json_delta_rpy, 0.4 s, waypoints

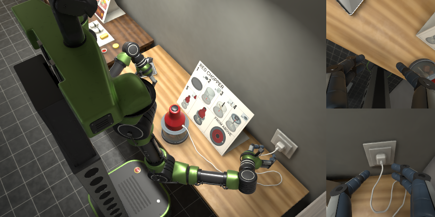R 575 -448 994, 91 -2 -42, -2 -100 1, 47, tips 0 -33 146, 12 32 147, -12 32 147. L 360 235 972, -1 3 -100, 44 -90 -3, 70, tips 0 44 145, 12 -43 146, -12 -43 146. Base. Camera -108 -711 2217, 30 49 -82, 83 -56 -4

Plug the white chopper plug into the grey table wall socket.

{"done": true}
